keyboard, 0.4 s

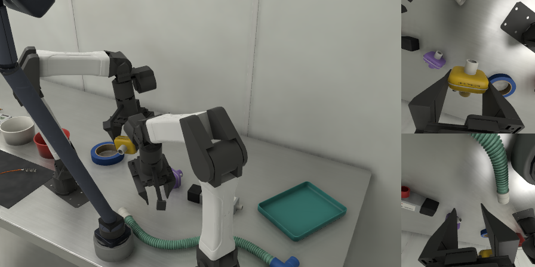R -110 741 883, -6 94 34, -92 8 -39, 53. L -214 677 1048, 12 99 -4, -92 12 36, 68. Camera 1672, 1 52 86, 100 -1 0

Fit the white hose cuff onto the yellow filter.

R> a66 f13 s13 i3 q10 j2 L> d6 r7 w14 i1 e2 l1 x10
